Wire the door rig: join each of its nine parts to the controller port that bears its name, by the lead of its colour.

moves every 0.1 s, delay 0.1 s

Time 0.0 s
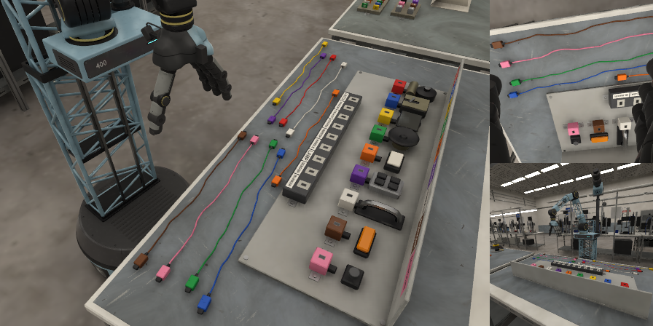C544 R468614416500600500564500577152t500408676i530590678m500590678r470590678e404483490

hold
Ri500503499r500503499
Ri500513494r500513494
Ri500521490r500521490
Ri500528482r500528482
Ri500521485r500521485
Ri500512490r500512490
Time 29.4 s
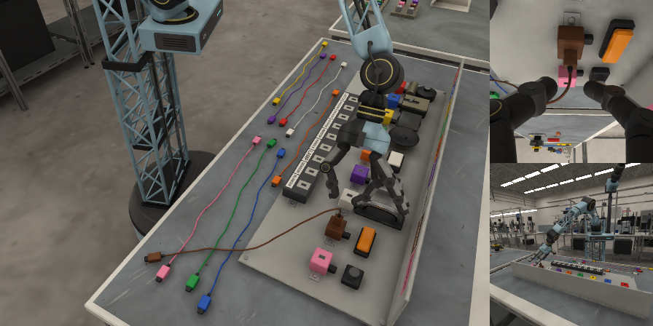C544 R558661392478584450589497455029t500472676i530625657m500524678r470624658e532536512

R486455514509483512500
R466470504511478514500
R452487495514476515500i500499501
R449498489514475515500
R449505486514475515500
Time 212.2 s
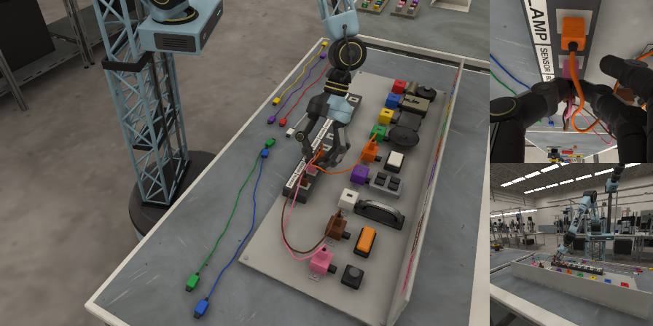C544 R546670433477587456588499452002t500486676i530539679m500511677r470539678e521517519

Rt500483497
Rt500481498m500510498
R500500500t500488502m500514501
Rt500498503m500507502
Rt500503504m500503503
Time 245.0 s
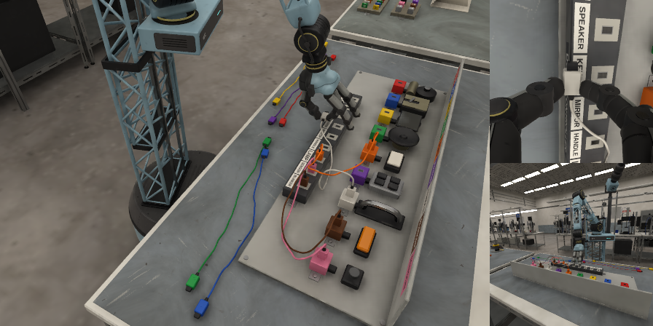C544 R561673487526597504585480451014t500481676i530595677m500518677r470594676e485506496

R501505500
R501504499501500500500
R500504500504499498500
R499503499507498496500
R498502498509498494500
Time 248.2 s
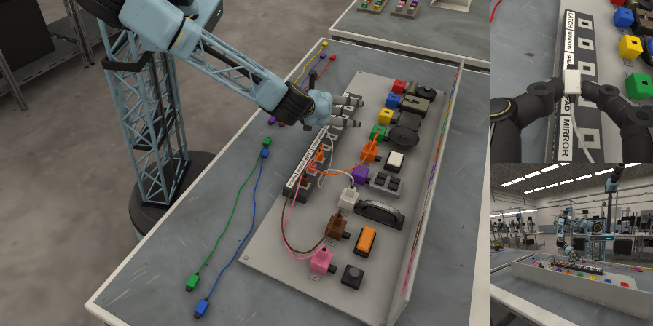C544 R561666483550559564586478454013t500482675i530597675m500518677r470597675e430564446

R500489492476502510500e521438526
R500490492477502511500e527438530
R500491493477502511500e534439535
R500492492477502512500e539441540
R500493492477503513500e545445544
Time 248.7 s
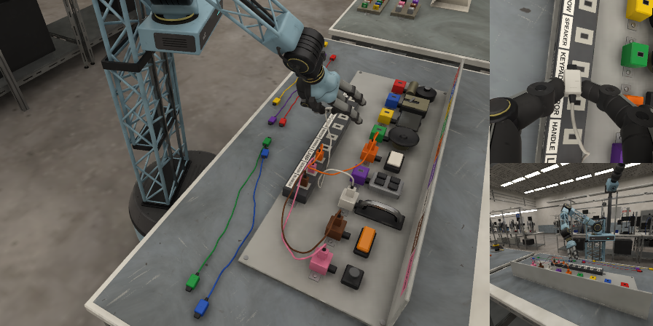C544 R561661478538587532589476461012t500482675i530595676m500518677r470595676e441533459

R500494491477504514500e549450547
R501495491477504514500e552458546
R501497491478505515500e551470542
R501499491477506516500e549482533
R500500489476506517500e547497522
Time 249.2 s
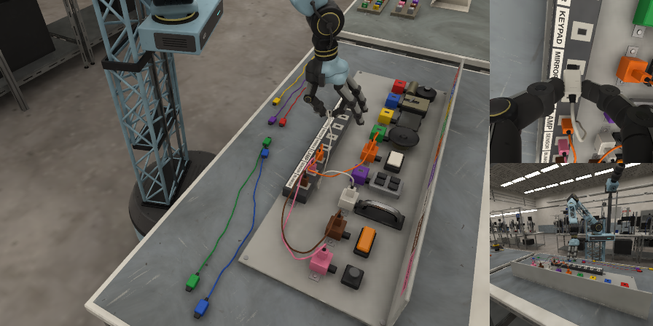C544 R561659472516598494591483462012t500482675i530595676m500518677r470595676e464511481

R501501488475507518500e547510509
R501504487475508519500e547525497
R501506485476508518500e547534491
R499514479483506514500e542531494
R497521475490503510500e532526495
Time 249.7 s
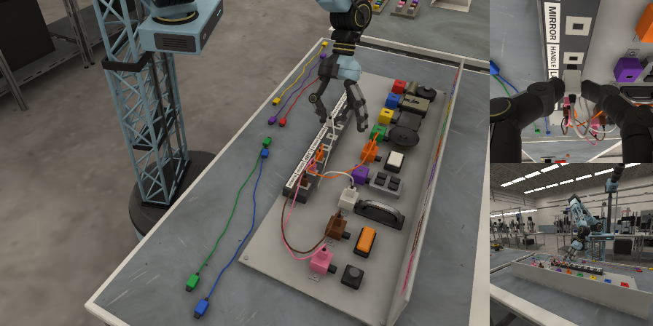C544 R560660466488590458590492456012t500482675i530595676m500518677r470595676e485518484

R496523481495501506500e520521494
R498520492
R499511498
hold
R499501500
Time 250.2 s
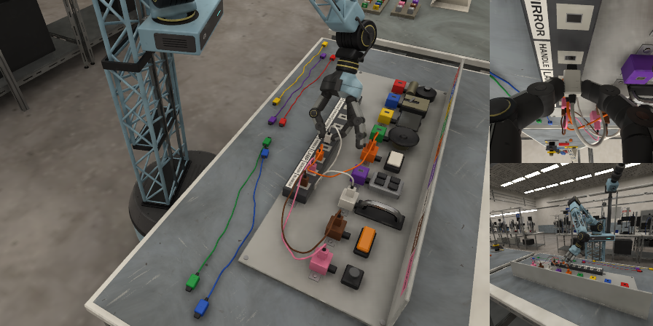C544 R560669458478584450589496455012t500482675i530595676m500518677r470595676e495527481

hold
hold
hold
R499502500498500500500
R499503501497499500500
R499504502496498501500
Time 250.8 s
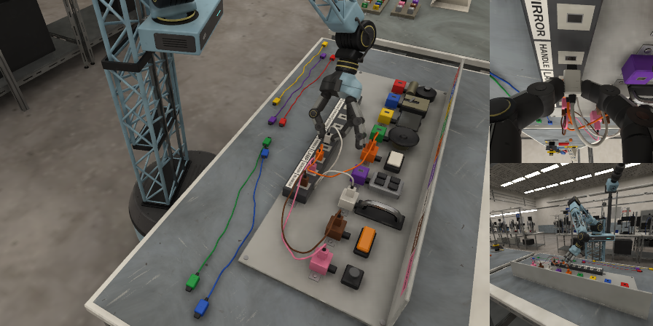C544 R560669458478584450589496455012t500482675i530595676m500518677r470595676e496527481

R500503501496498501500
R500504501497498501500
R500503500498499501500
R499503500
R499504500
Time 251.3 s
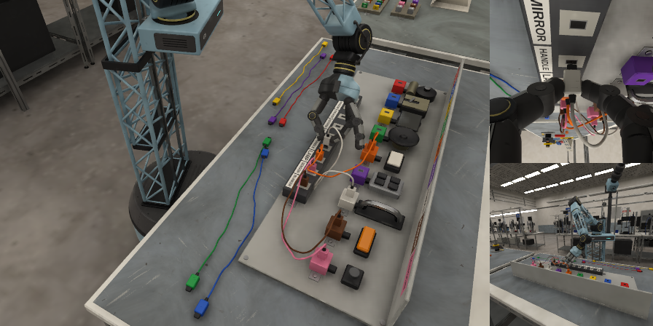C544 R559671458479580444590495457012t500482675i530595676m500518677r470595676e499528483

R500505500
R500504500
R500504500
R499504500t500534481i500499501m500447463
hold
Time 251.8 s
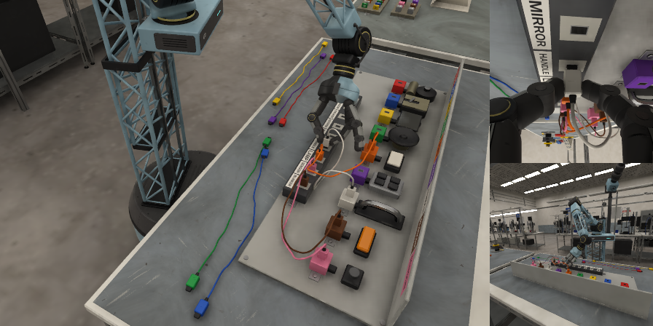C544 R559673458478580444590495457012t500482674i530595676m500518677r470595676e500529483

R500503500
hold
hold
hold
R500504500
R500507499
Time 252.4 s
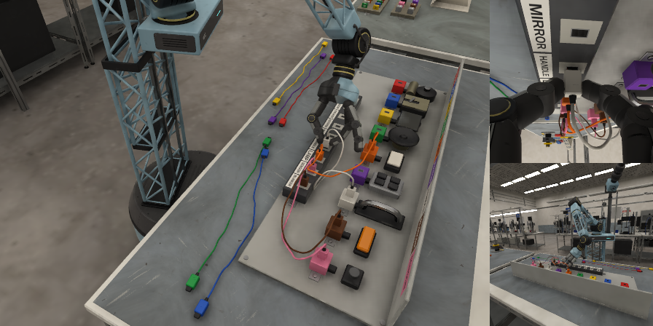C544 R559673458478580444590495458012t500483674i530595677m500518677r470595676e500529483

R499508499
R499509499e502507495
R499507499t500535480m500448465e501506495
R499508498500500500500e502507496
R499509498
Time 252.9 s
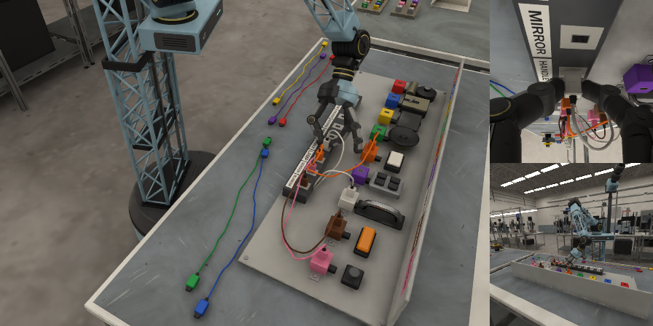C544 R559675458478580444590494458012t500483674i530595677m500518677r470595676e501531482

R499508498
R500505499
R500503499
R500503499
hold
hold
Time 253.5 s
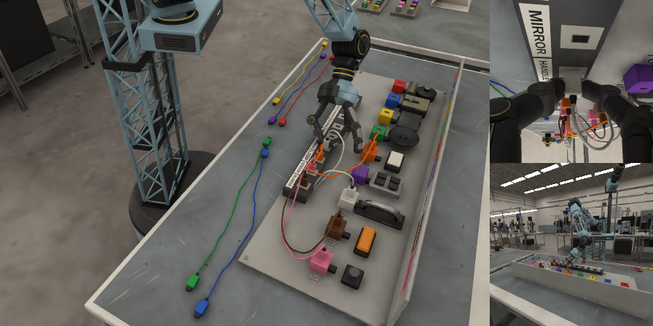C544 R559675458478580443590495458012t500483674i530595677m500518677r470595676e501531482

Rt500493499i500498500m500494497r500496500
Rt500479499i500496500m500512500r500494501
Rt500481498i500496501m500511499r500493502
Rt500479498i500494501m500513499r500491502
Rt500494501i500492501m500504501r500491502
Rt500501503i500493501m500498502r500493501
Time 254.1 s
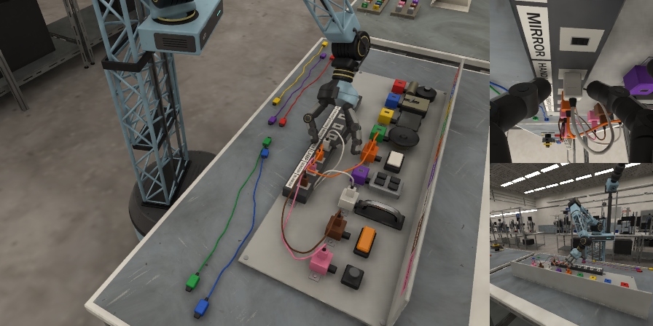C544 R559676458478580444590495458043t500463672i530588678m500529676r470585678e501531482

Rt500506503i500493501m500495502r500493500
Ri500492501r500493500
Ri500492500r500493500
Rt500504500i500493500r500492500
Rt500505500i500493499r500492499
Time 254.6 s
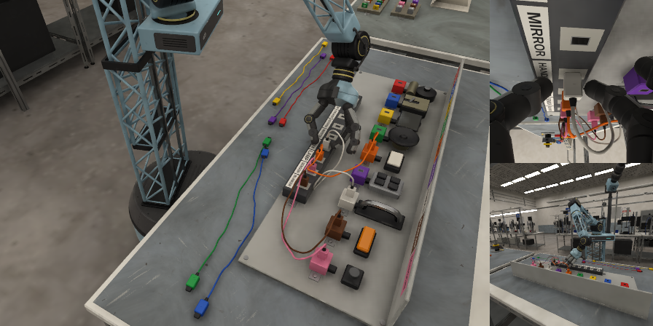C544 R559675458478580444590495458035t500467675i530576679m500525678r470574679e501531482

Rt500506500i500492499
R500498501t500501500
R502490504t500498500r500499500
R504478507t500496500
R508462513500499501500e491477513
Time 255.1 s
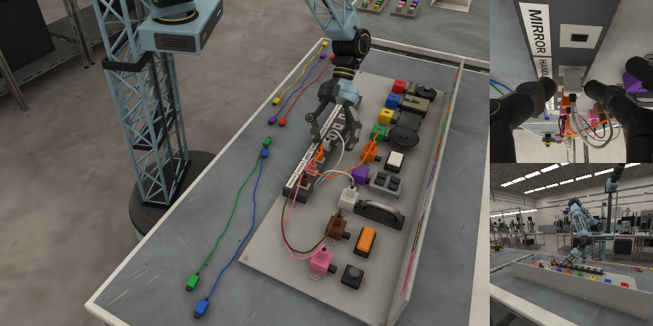C544 R560673459478580444590495458032t500470675i530567678m500525678r470567678e501530482

R510450518501497502500e487471517
R510447520504489507500e484470518
R507450520507482513500e483473516
R504460520509477517500e484479511
R500471520510475517500e486485507
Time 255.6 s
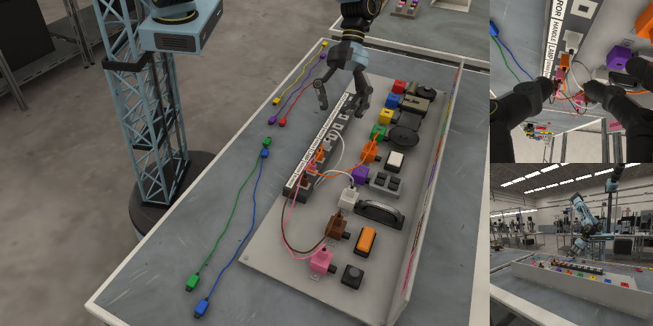C544 R564649468479581445597508475034t500468675i530567678m500525678r470567678e494516490

R495483523510474517500e488490504
R491491525510474517500e491492503
R488497527509474517500e493495501
R488500527509474516500e494497499
R487502528510474516500e494499498
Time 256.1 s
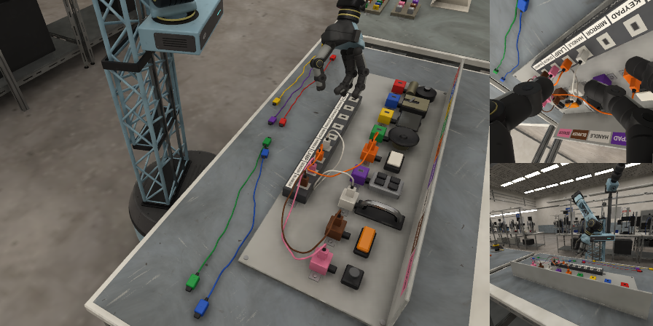C544 R560642481480584449590537525034t500468675i530567678m500525678r470567678e488510493

R487504527510473516500e495500497
R487505527510473515500e495501496
R486506526509473515500e496502495
R486506526509473514500e497503494
R486507526510473514500e498504493
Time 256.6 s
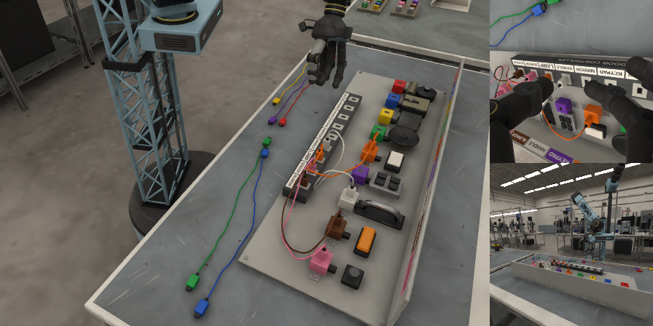C544 R553644495480586453554549568034t500468675i530567678m500525678r470567678e485510492

R486507526510473514500e498505493
R486508526509473514500e500507493
R487508526509472514500e501508492
R486508525509472513500e501508491
R486510524510472513500e502510490
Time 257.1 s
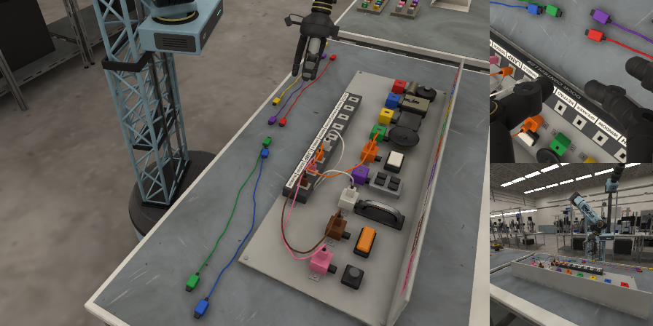C544 R546648509481589458502543590034t500468675i530567678m500525678r470567678e485513488

R486512524510472513500e504512490
R487513524509472513500e506514490
R488514524509472512500e508516489
R488516523509472511500e509518488
R488518522509472511500e511520487
